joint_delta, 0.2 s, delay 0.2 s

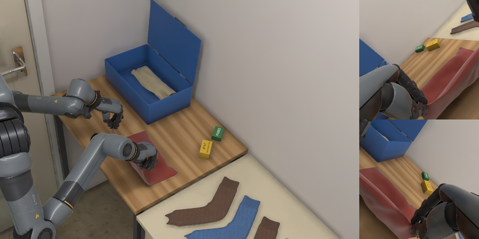R joints -7 25 -22 123 7 -67 20, 493 -190 926, 7 0 -100, 98 20 7, 0, tips 17 38 124, 24 51 125, 6 49 126, -13 48 121. L joints 7 18 -44 114 -8 -73 40, 494 32 924, 6 -2 -100, -98 21 -6, 0, tips 16 -38 124, 24 -51 125, 6 -49 125, -13 -47 121. Torso joints 761. Base. Camera -69 -1134 2242, 42 57 -70, 84 -54 7

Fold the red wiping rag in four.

R544495495443533460497500t504529487i499484493m500490494r500500500 L532481514446557473482500t505469485i498518491m500510495r500500500 B500500500
